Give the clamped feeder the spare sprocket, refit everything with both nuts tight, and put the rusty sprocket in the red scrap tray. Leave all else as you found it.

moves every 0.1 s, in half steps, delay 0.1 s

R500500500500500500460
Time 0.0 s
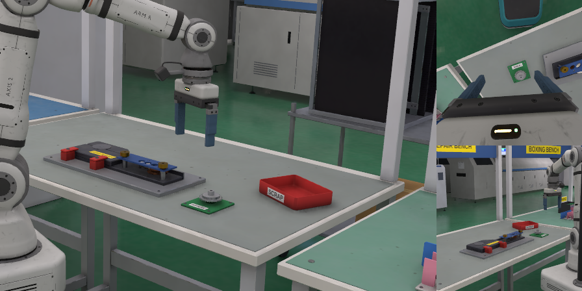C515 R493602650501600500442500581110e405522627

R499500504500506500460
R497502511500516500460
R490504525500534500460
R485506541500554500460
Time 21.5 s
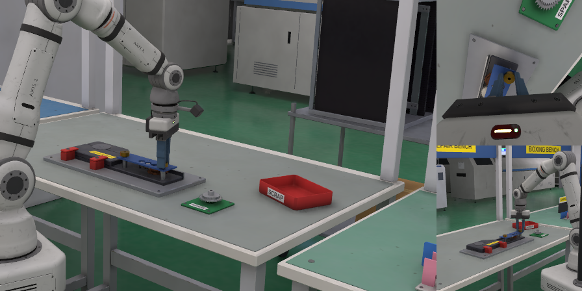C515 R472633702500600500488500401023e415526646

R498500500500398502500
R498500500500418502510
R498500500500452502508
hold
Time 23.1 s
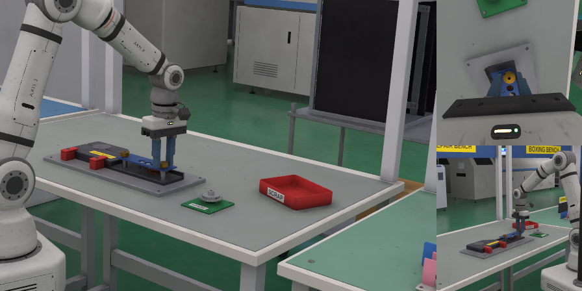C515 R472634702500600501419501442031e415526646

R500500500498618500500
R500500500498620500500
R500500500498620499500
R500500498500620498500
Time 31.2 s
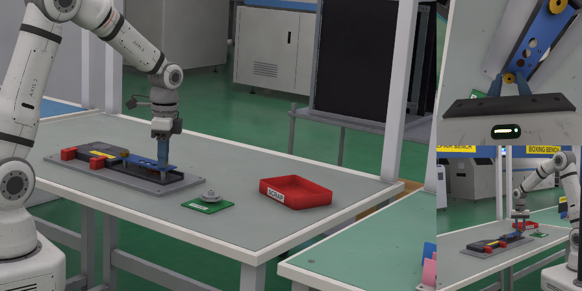C515 R472633702501600500519500598031e414526646

R500500500500604500500
R500500498500586500500
R500498500500552500500
hold
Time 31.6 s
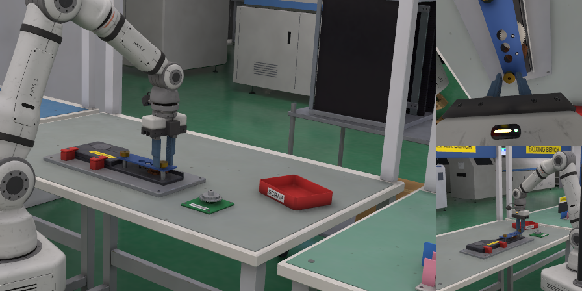C515 R472633702500600499579500561031e415526647

hold
R500500500500500500481
hold
hold
hold
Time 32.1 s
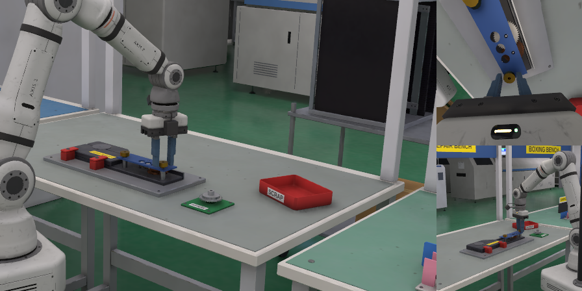C515 R472633702500600500585500553031e415526646

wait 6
R498502500
hold
hold
R498502500500478500500
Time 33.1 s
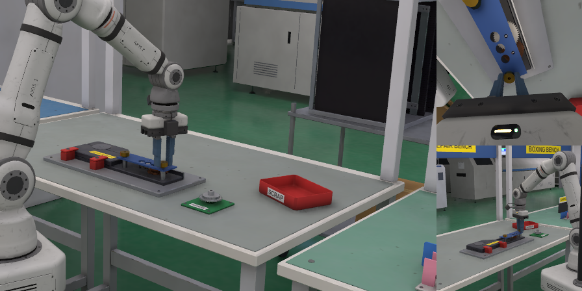C515 R472633702500600500585500553023e415526647

R498502500500454500500
R498502500500420500500
R498502500500396500500
R498502500500382500500
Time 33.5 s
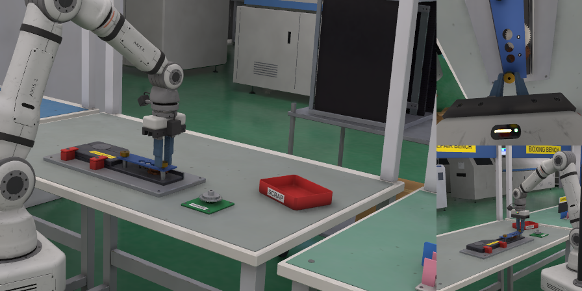C515 R472633702501600499550500587023e414526646

R498502500500380502500
R498502500500380502500
R498502500500380502500
R498502500500378502500
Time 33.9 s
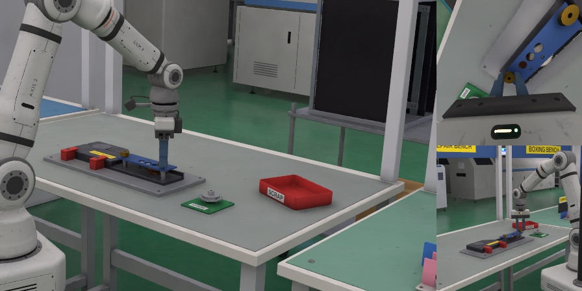C515 R472633702501600500470501595023e414526646

R498502500500378502500
R498502500500380502500
R498500500500380502500
R498500500500380502500
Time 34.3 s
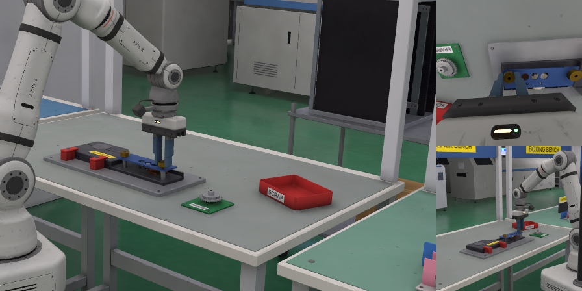C515 R472633702501600500414501551023e414526646

R498500500500380502500
R498500500500380502500
R498498500500380502500
R498498500500382502500
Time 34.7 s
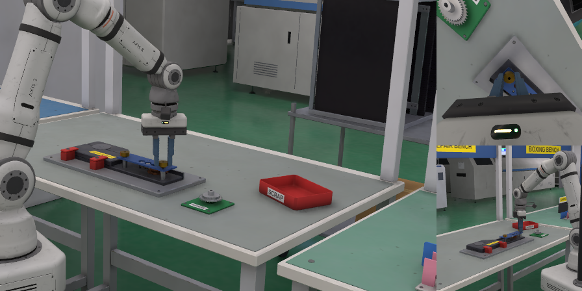C515 R472633702501600501405501470023e414526646

R498498500500382502500
R498496500499380502500
R498496500499384502500
R498496500500406502500
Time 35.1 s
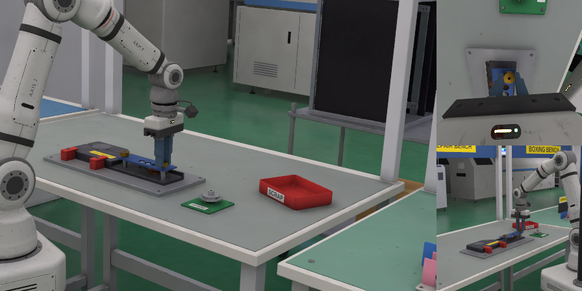C515 R472633702500600501466501406023e414526646

R498496500500432502500
R500496500500464502500
R500498500500486500500
R500500500500498500500
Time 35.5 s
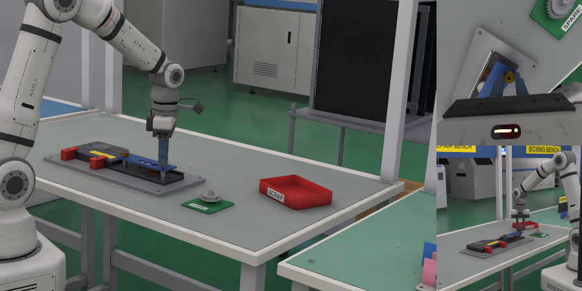C515 R472632702499600500497500400023e414526646

hold
hold
R500490500500502500500
R502480500500508500500
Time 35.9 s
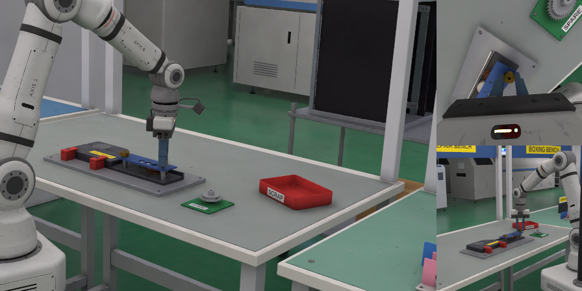C515 R472633702499600500497500400023e414526646

R510478498500526500500
R517482494500548500500
R524486490500574500500
R531488491500590500500
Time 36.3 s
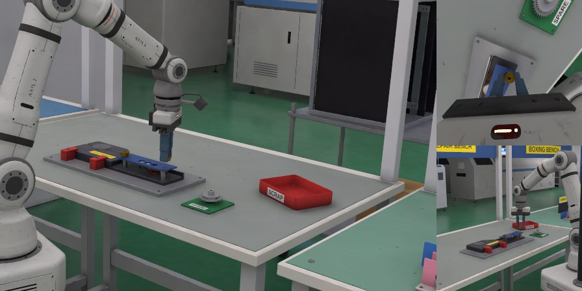C515 R474629701499600501474501403023e414526645

R535494490498598500500
R534498488498600500500
R534498488498602499500
R534498488500602498500
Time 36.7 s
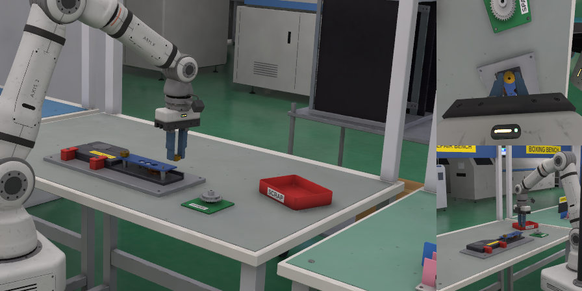C515 R481628699499600501419500442023e417527645

R535502490500602498500
R535508490500600498500
R534514488498600500500
R534522488500598500500
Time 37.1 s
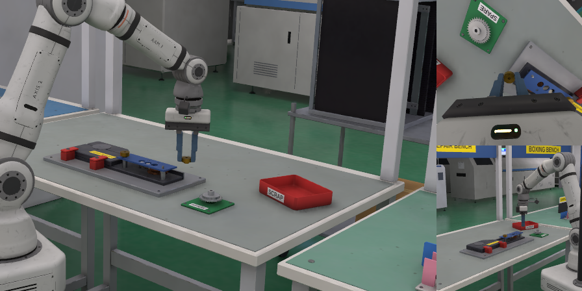C515 R488628697501600501400501508023e420528646

R532538488500592500500
R527552491500582498500
R519564495500560500500
R512566497500536500500
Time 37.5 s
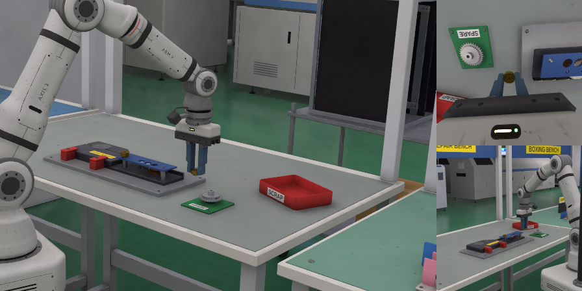C515 R494639695501600500426500567023e428532649

R505554497
R500538498500504498500
R498518500
R498506500500500500500
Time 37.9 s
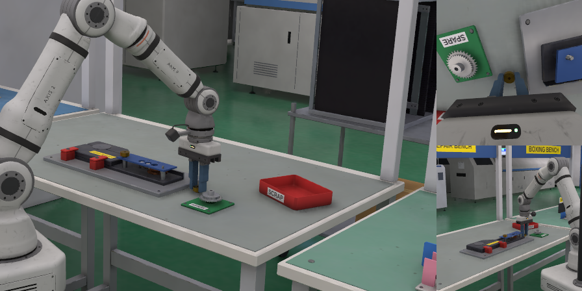C515 R495647695501600500430501572023e432534651

hold
hold
R500504500500500500514
hold
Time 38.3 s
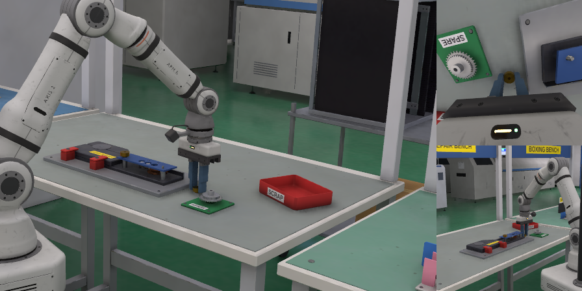C515 R495647695501600500431501572025e432534652

hold
hold
hold
hold
R500484500
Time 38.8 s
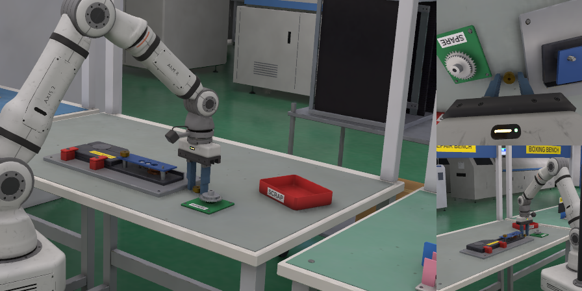C515 R495647695501600500431501572037e432534652

R498466500500502500500
R495438503500508500500
R487422507500518500500
R475418516500538500500
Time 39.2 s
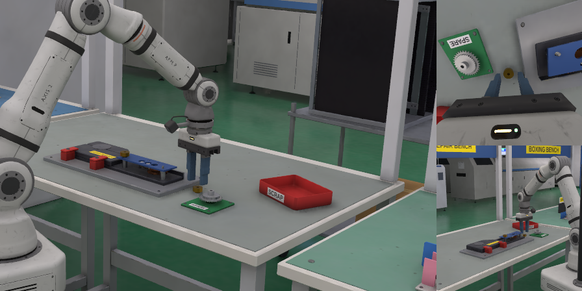C515 R494639695501600500433500574037e429532650

R462428523500556500500
R452448530500572500500
R446468534500580500500
R442486534498586500500
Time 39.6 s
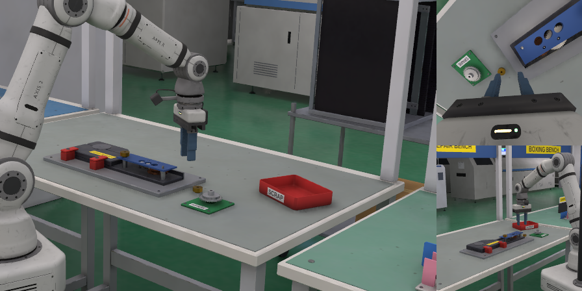C515 R486626700501600500469500595037e421528647

R443494536498588500500
R441498535500588500500
R443498536502588500500
R442498534500588500500
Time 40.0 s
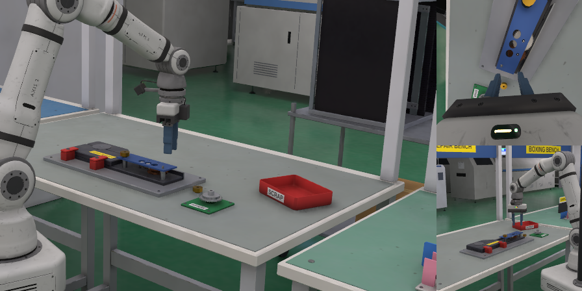C515 R475625707501600499528501596037e415527647

R443500536500588500500
R443502536500588500500
R441500537500588500500
R441500535500588500500
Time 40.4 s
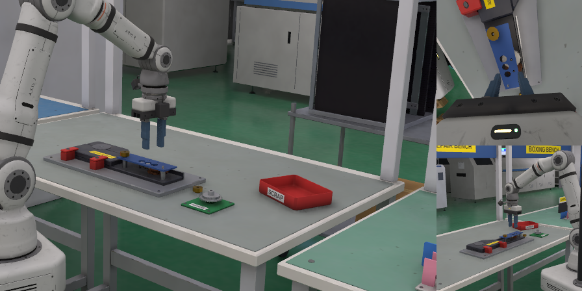C515 R461625715500600499583500556037e410526649

R443500536500586500500
R443502536502586500500
R445502536500584500500
R453504528500572500500
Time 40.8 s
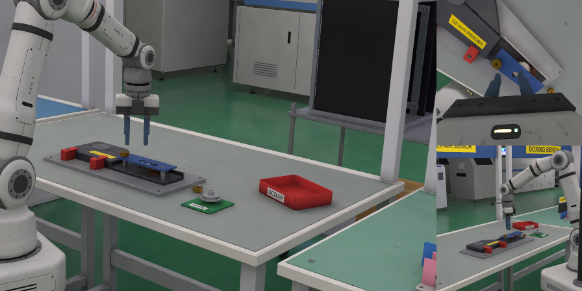C515 R449625722500600499600500499037e407526650

R464508521500556500500
R480512513500532500500
R489514507500514500500
hold
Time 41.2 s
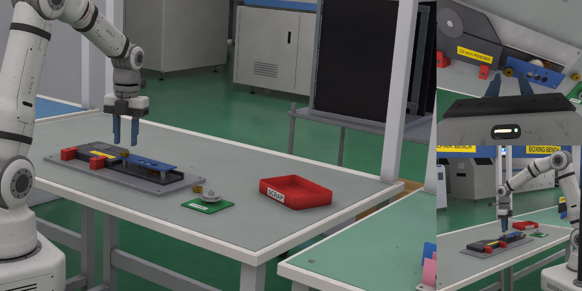C515 R444627725500600499596500473037e406526652

hold
hold
R500506500
R500514498
R500524498
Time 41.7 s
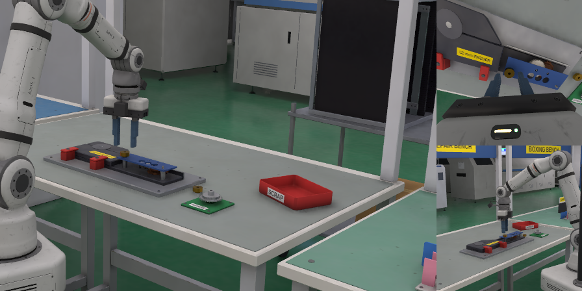C515 R444628725500600499596500473037e406526652

R500528498
R500526500
R500518500
hold
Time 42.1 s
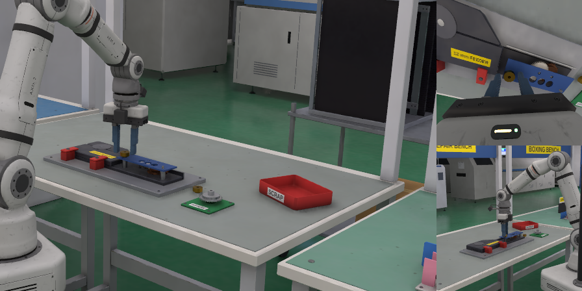C515 R444633725500600499596500473037e407527654

hold
R500500500
R500500500500500500463
hold
hold
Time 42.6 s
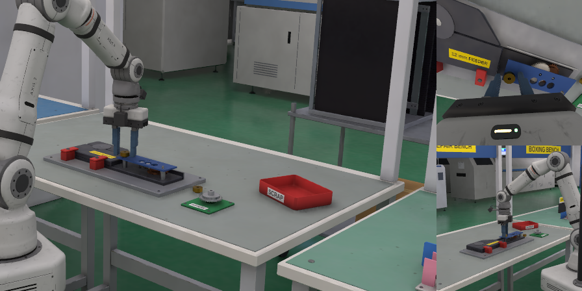C515 R444634725500600499596500473034e407527655

hold
hold
hold
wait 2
R500500500500474500500
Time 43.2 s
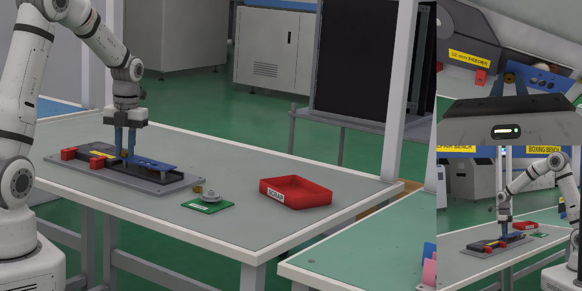C515 R444634725500600499596500473023e407527655

R500500500500444502500
R500500500500414502500
R500500500500394502500
R500500500500384502500
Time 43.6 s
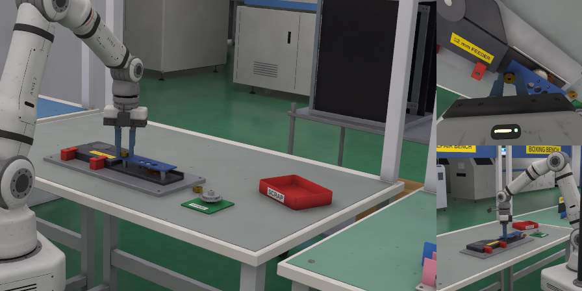C515 R444634725500600499600500506023e407527655

R500500500500380502500
R500500500500380502500
R500500500501380504500
R500500500499382504500
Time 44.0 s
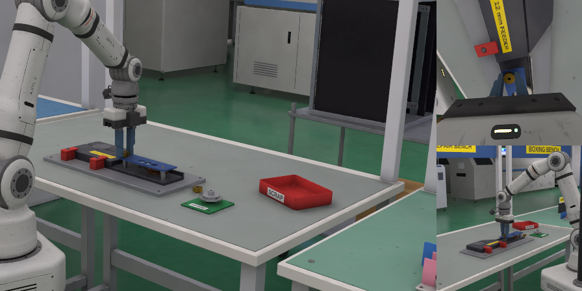C515 R444634725501600499564500577023e407527655

R500500500499382502500
R500500500500380502500
R500500500500380502500
R500500500500380502500
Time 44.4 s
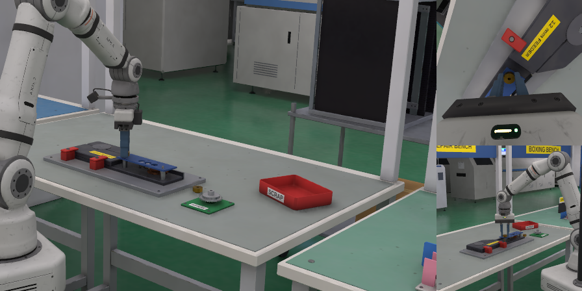C515 R444634725501600500486500599023e407527654

R500500500500380500500
R500500500500380500500
R500500500500382502500
R500500500500382502500
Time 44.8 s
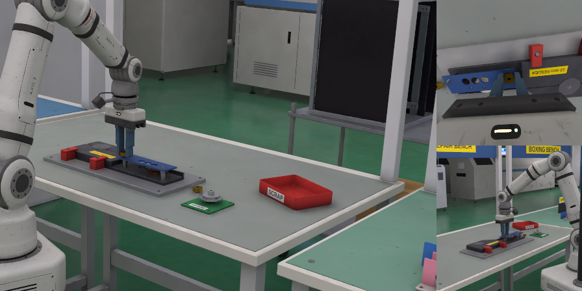C515 R444634725501600501417501556023e407527654

R500500500500380502500
R500500500500380502500
R500500500500380502500
R498500500500380502500
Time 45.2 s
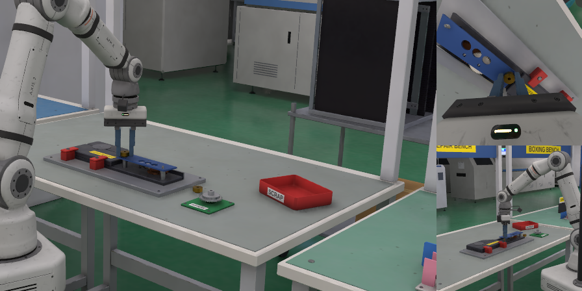C515 R444634725501600501403501477023e407527654

R498500500500380502500
R498500500500382502500
R498500500500382502500
R498500500499380502500
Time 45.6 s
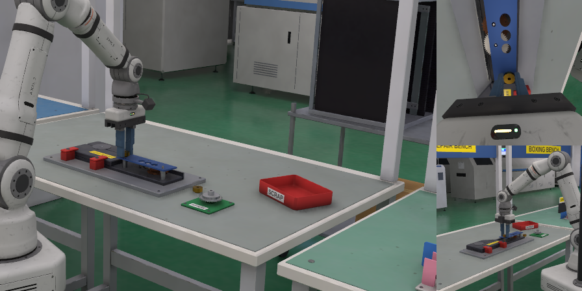C515 R444634725500600501451501413023e407527654

R498500500499380502500
R498500500499380502500
R498500500500384502500
R498500500500402502500
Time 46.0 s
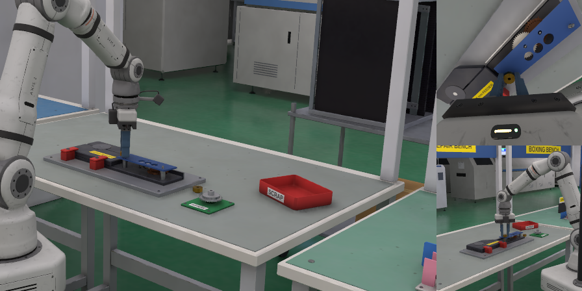C515 R444634725500600500542500409023e407527654

R498500500500424502510
R498500500500456502508
hold
hold
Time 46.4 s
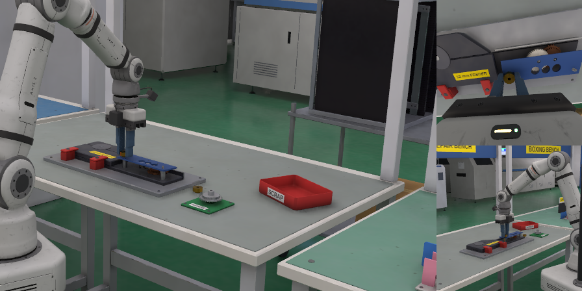C515 R444634725500600500577500436032e407527654

R502500500500506500500
R502500500500528500500
R500500500500558500500
R500500500498588500500
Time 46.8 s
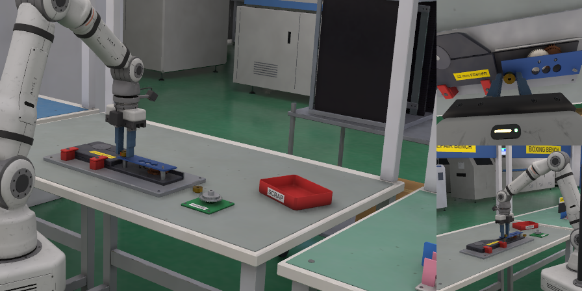C515 R444634725499600500573500431031e407527655

R500498500498608500500
R500498500500616498500
R500500498500618498500
R500500498500620498500
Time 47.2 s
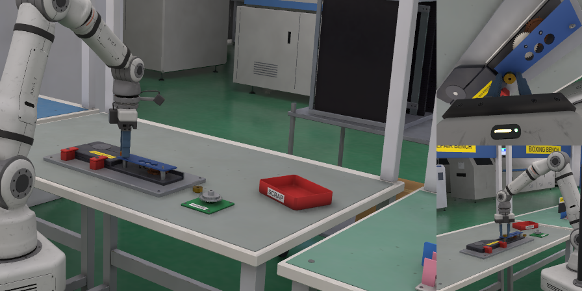C515 R444634725500600500502500400031e407527654

R500500500500620500500
R500500502500620500500
R500500500500618500500
R500500500498618499500
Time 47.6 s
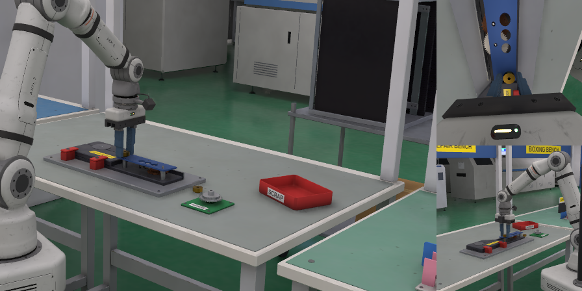C515 R444634725500600501435501424031e407527654

R500498500498620499500
R500498502500620500500
R500500500500620500500
R500500498500620500500
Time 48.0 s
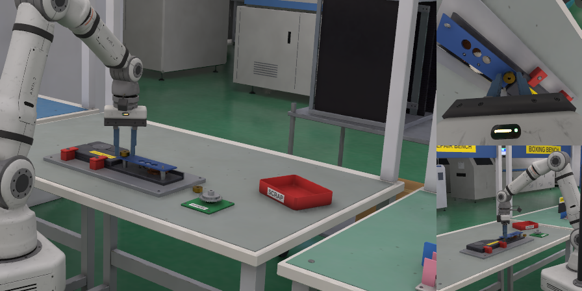C515 R444634725500600501400500507031e407527654

R500500500500618498500
R500500500500618498500
R500500500500620500500
R500500500500620500500
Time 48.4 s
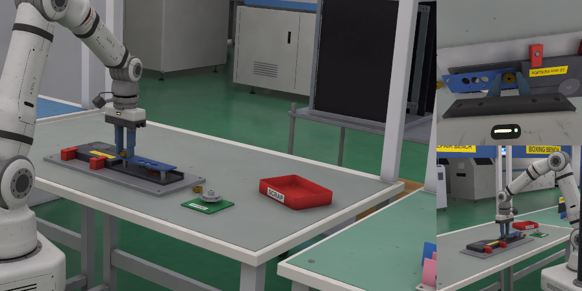C515 R444634725501600500430501572031e407527654

R500500500500620500500
R500500500500618498500
R500500498500618498500
R500498498500618500500
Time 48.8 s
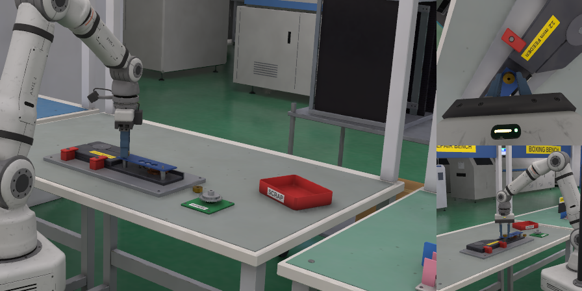C515 R444634725501600500506500600031e407527655

R498498499500620500500
R500500500500620500500
R500500500500616500500
R500500500500602500500
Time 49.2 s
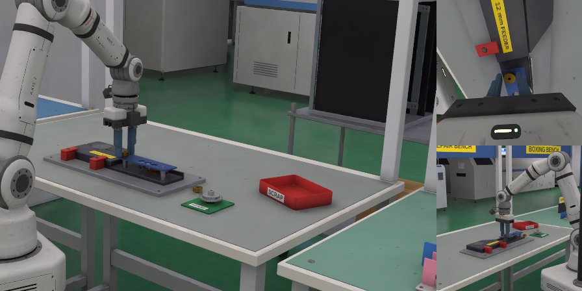C515 R444634725500600499578500563031e407527655

R500500500500580500500
R500500500500548498500
R500500500
hold
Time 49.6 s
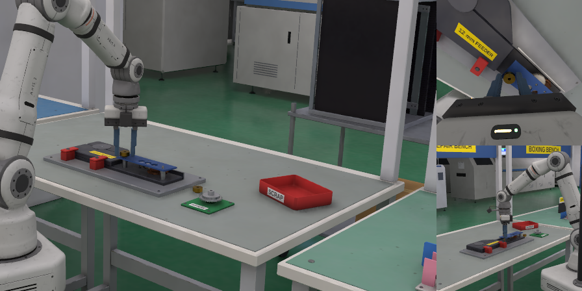C515 R444634725500600500599500511031e407527655

R500500500500500500481
hold
hold
hold
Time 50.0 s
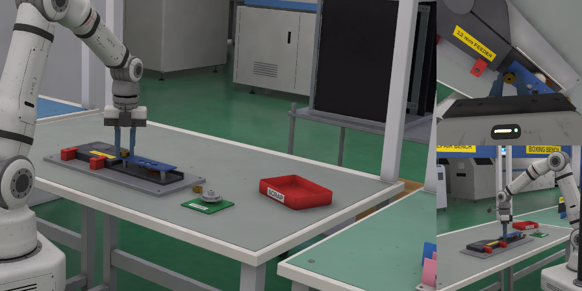C515 R444634725500600499600500509023e407527655

hold
hold
R500498500500470502500
R500498500500438502500
R500498500500410502500
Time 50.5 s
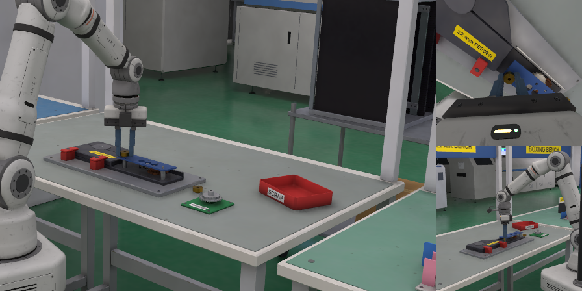C515 R444634725500600499598500522023e407527655

R500498500500394502500
R500498500500384502500
R500498500500380502500
R500498500500380502500
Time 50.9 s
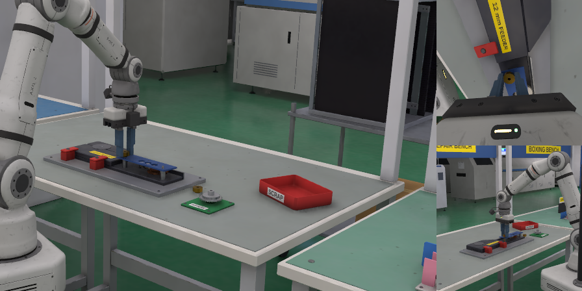C515 R444634725501600500566500575023e407527654

R500498500500380502500
R500498500500380502500
R500498500500380500500
R500498500500382500500
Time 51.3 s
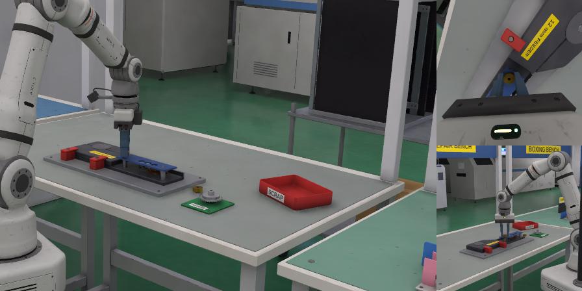C515 R444634725501600500488500599023e407527654

R500498500500382502500
R500498500500380502500
R500498500500380502500
R500498500500380500500
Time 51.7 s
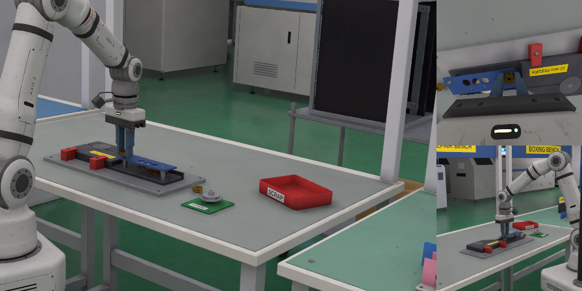C515 R444634725501600501419500558023e407527654

R500498500500382502500
R498498500500382502500
R498498500500380502500
R498498500500380502500
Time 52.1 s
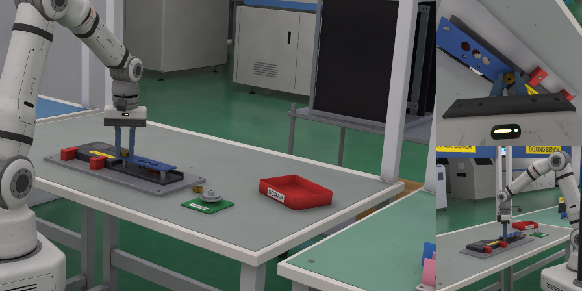C515 R444634725501600501402501480023e407527654

R498498500500380502500
R498498500500380502500
R498498500500380502500
R498498500500382502500
